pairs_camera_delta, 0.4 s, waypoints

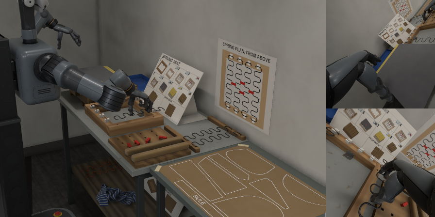R -117 12 2287, 1 92 39, 88 -19 44, 71, tips 17 4 124, 28 91 125, 6 91 125, -14 42 56. L -546 -367 2689, 16 90 40, -98 18 0, 96, tips 17 13 122, 29 -106 123, 6 -107 125, -18 -107 121. Base. Camera 960, 1 -93 -38

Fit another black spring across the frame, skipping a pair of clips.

R: position x=-55 y=-24 z=+71 rotation rx=-0.1 ry=-0.5 rz=-0.2 grip=-15 thumb thumb_x=+1 thumb_y=+11 thumb_z=+0 index index_x=+0 index_y=-4 index_z=+0 middle middle_x=+0 middle_y=-5 middle_z=+0 ring ring_x=+0 ring_y=+0 ring_z=+0 | L: position x=+0 y=+0 z=+0 thumb thumb_x=+0 thumb_y=+0 thumb_z=+0 | base forward=+0 left=+0 turn_left=+0.0
